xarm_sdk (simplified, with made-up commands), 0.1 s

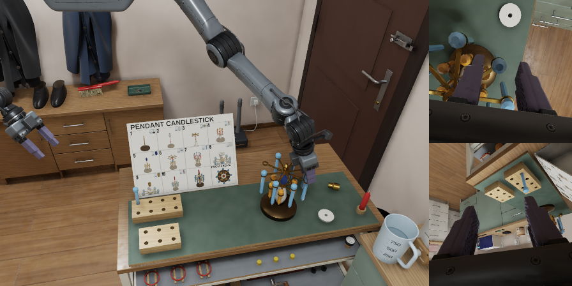R 349 -147 299, 21 57 -79, -94 34 0, 60. L 418 724 234, -5 31 -95, 99 16 0, 42. Base. Camera 1217 373 1016, -78 3 -63, 3 100 2
right.set_servo_cartesian([348.8, -146.8, 299.1, -179.8, 37.8, -110.0])
right.set_gripper_position(542)
left.set_servo_cartesian([417.9, 723.6, 234.5, 179.8, -18.0, 99.4])
left.set_gripper_position(379)
base.move(0.0, 0.0, 0.0)

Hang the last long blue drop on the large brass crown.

right.set_servo_cartesian([348.6, -146.6, 299.0, -179.8, 37.8, -110.0])
left.set_servo_cartesian([418.8, 703.5, 262.5, 180.0, -17.4, 98.3])
base.move(0.0, 0.1, 0.0)
